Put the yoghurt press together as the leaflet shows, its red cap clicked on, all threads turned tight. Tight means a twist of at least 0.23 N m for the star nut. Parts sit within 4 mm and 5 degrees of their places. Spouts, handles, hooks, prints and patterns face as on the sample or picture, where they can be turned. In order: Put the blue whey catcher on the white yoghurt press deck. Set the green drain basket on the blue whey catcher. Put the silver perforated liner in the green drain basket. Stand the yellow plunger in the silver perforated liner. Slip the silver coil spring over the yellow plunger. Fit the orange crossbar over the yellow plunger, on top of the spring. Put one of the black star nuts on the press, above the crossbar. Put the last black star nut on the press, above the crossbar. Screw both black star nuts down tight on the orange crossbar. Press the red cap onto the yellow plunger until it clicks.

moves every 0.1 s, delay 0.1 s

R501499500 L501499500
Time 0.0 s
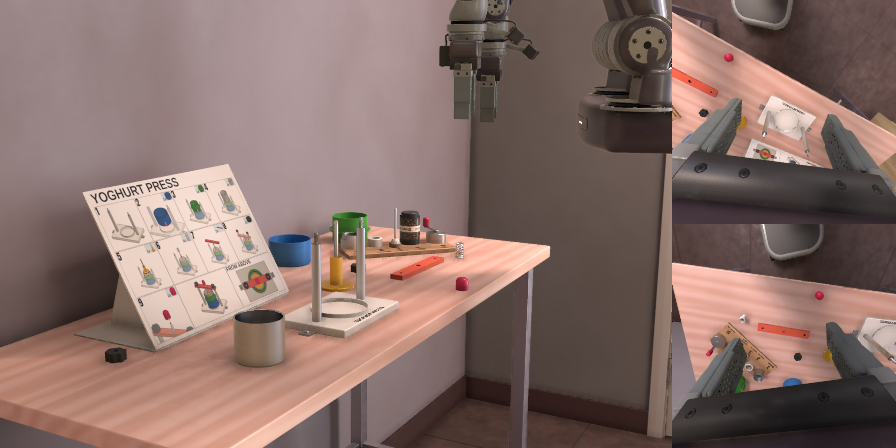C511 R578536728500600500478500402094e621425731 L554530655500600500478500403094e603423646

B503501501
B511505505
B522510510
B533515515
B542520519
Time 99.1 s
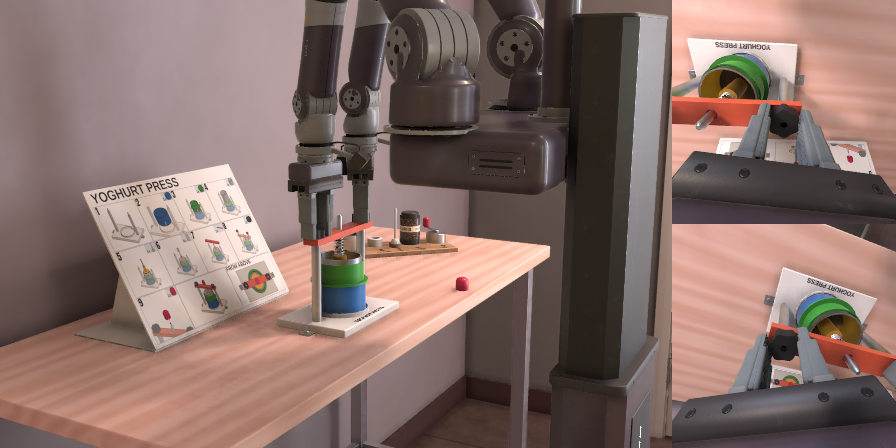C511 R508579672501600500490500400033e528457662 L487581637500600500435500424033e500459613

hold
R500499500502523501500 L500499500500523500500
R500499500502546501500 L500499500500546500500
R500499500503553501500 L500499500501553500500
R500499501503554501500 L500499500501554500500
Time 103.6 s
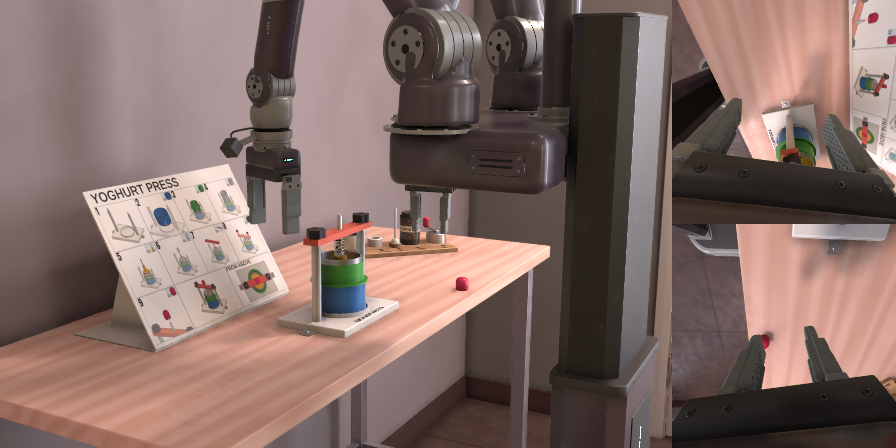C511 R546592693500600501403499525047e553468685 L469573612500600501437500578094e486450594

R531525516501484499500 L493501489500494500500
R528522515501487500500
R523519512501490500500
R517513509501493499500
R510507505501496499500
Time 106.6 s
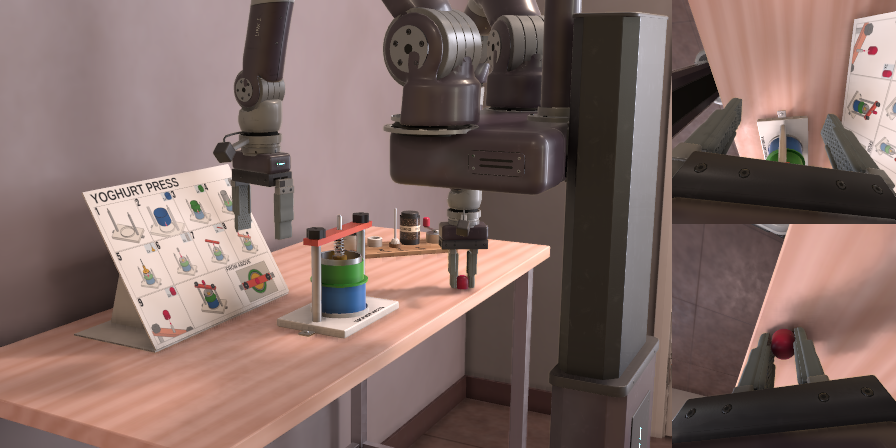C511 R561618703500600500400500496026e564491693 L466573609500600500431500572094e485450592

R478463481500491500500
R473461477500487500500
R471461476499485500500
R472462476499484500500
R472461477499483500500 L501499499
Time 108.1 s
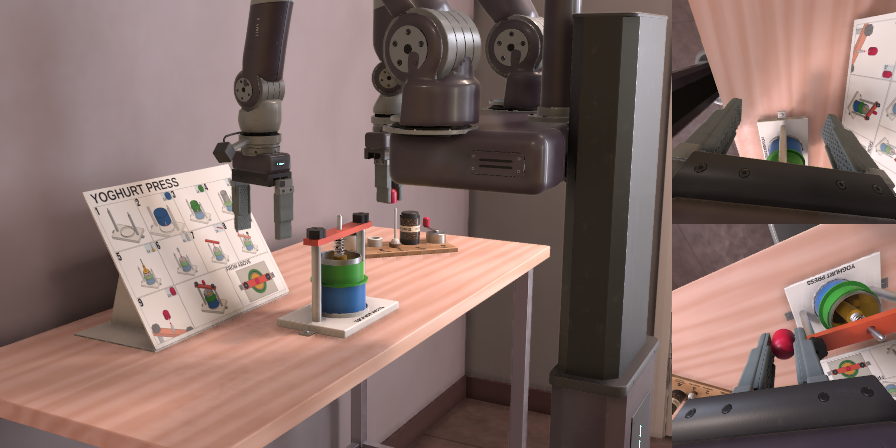C511 R520570672501600501438502422026e529444666 L466573609500600500431500572094e485450592

R472497477500481500500
R471498475499482501500
R471500475499484501500
R473502478499486500500
R479502483499490500500
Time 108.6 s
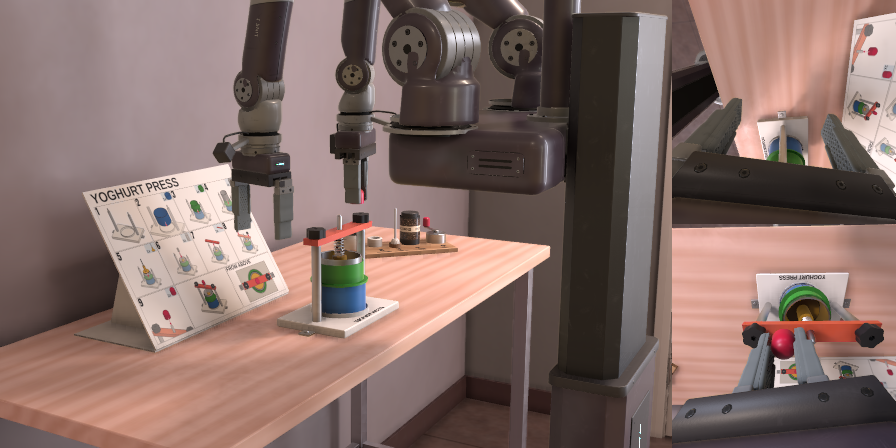C511 R502568658501600502470502405026e519445652 L466573608500600500431500572094e485450592

R486500488500494501500
R493500494500497501500
hold
hold
hold
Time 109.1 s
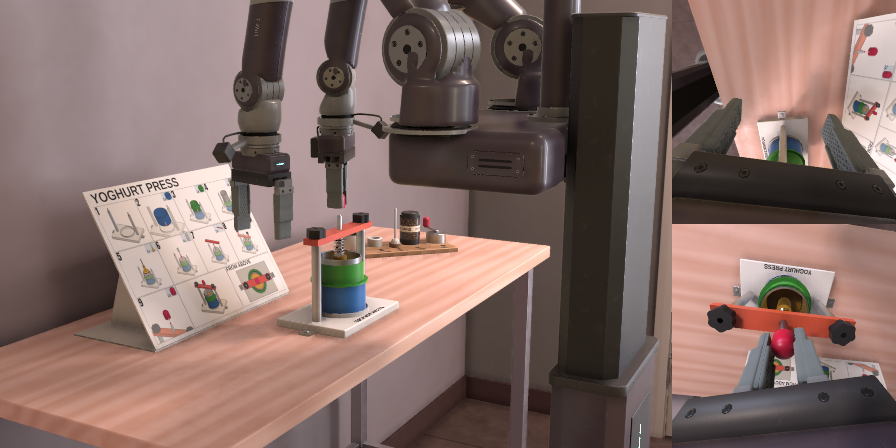C511 R497569654500600501477501403026e517446649 L466573608500600500431500572094e485450592

hold
hold
hold
R502499500
hold
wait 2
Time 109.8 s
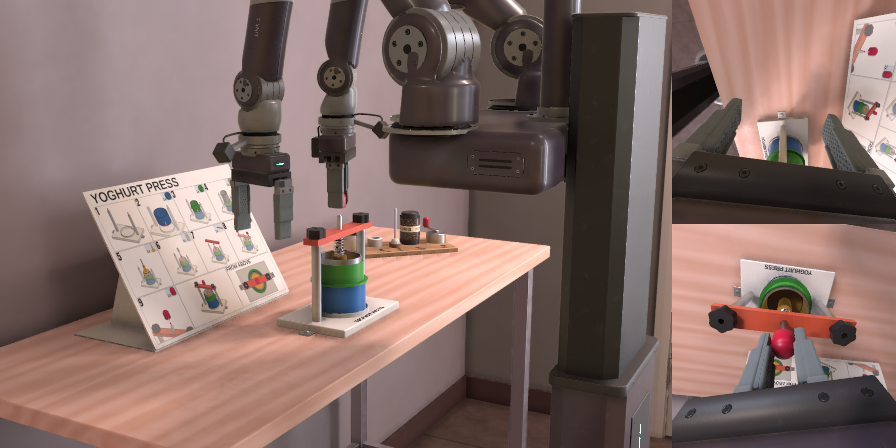C511 R497569654500600501477501403026e517446649 L466573609500600500431500572094e485450592

R501504499
R501509499
R501509500
R501507500
R501507500
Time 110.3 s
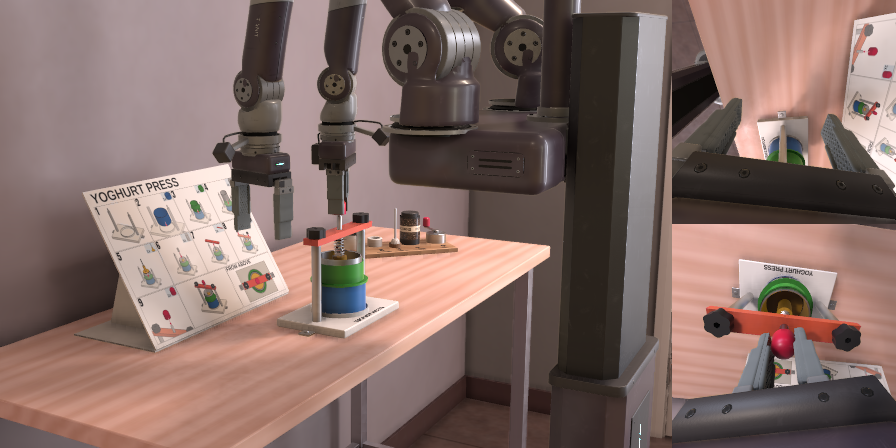C511 R497573654501600501477501403026e515449650 L466573609500600500431500572094e485450592

R501506499
R501506499
R501506500
R502509500
R502511500
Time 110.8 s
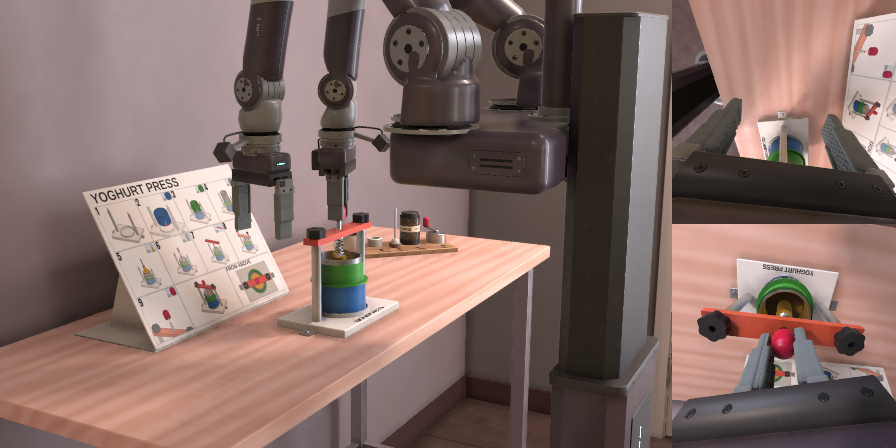C511 R497575654500600501477501403026e513451650 L466573608500600500431500572094e485450592

R502514500
R502517500
hold
hold
hold
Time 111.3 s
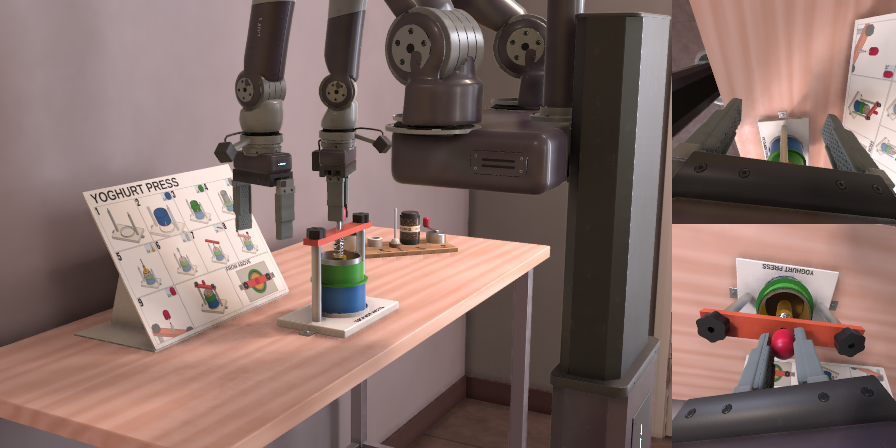C511 R497575654499600502477501403026e513451650 L466573608500600500431500572094e484450592

R502511501
R502506500
R501501500
R502497500
R502496500
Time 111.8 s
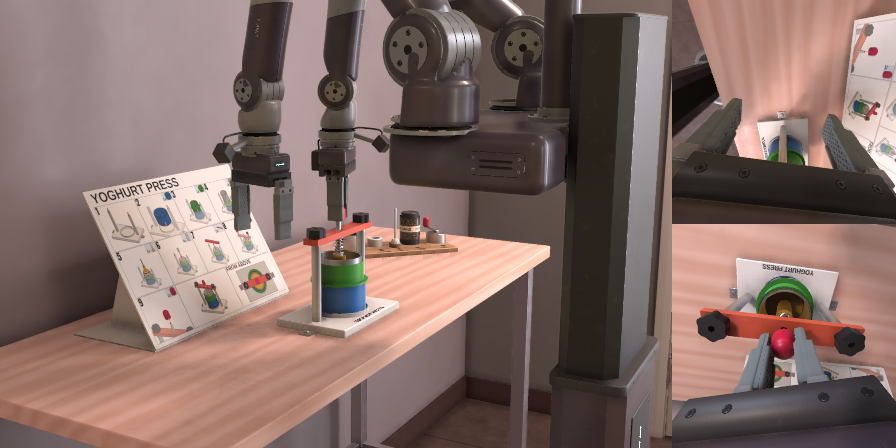C511 R497575654500600501477501403026e514451650 L466573609500600500431500572094e485450592

hold
hold
hold
hold
R501498500
R501499500500499500519
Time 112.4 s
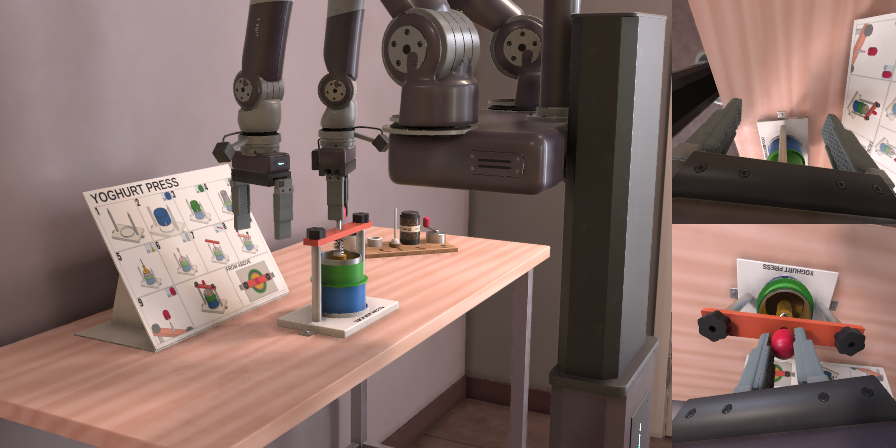C511 R497575654500600501477501403026e514450650 L466573609500600500431500572094e485450592

hold
R502500499
hold
R501498500
R501489500
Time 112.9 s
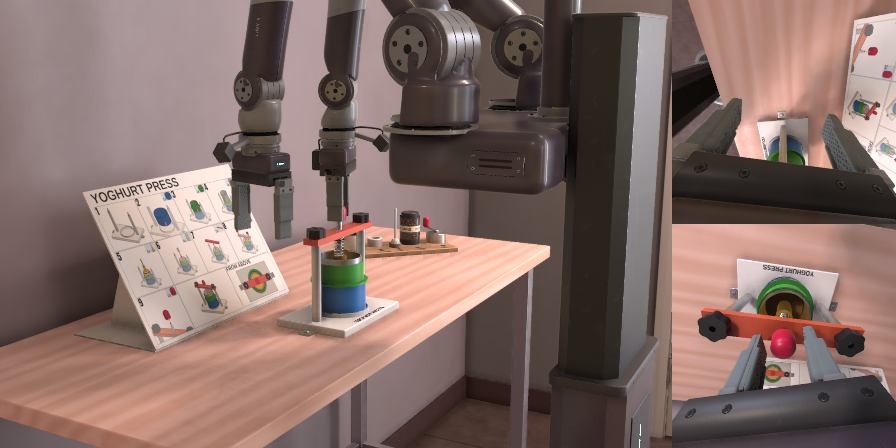C511 R497574654500600501478501402045e514450650 L466573609500600500431500572094e485450592

R502477499500500500540
R505465498500500500540
R511459496500500500540
R524466493500500500516
R537477491
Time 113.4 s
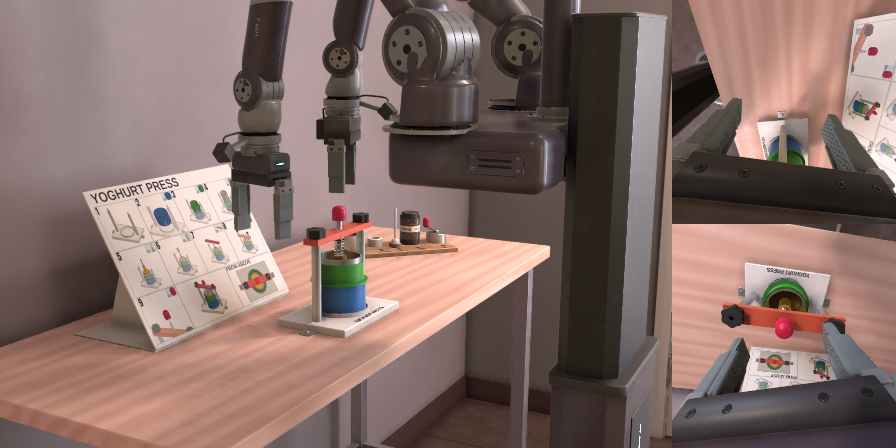C511 R502558653499600501478501402094e527436647 L466573608500600500431500572094e485450592

R539486491
R535493492
R527497493
R518499495
R509499498
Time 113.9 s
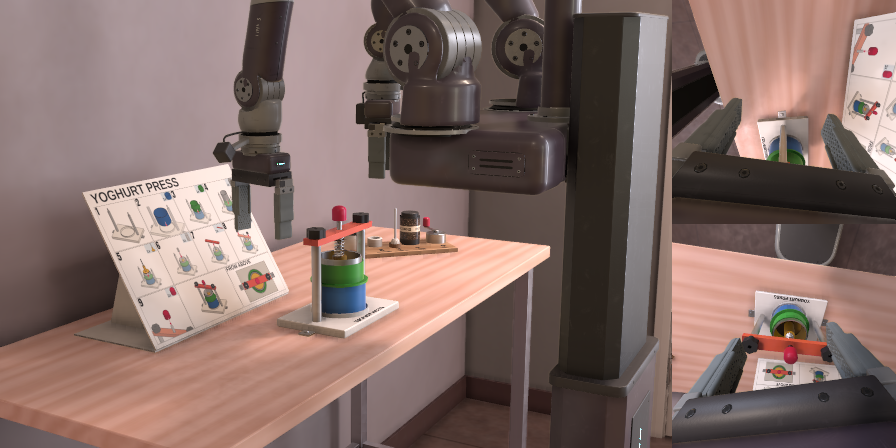C511 R518554649499600501478501402094e536430645 L466573609500600500431500572094e485450592

R503499499
hold
hold
hold
hold
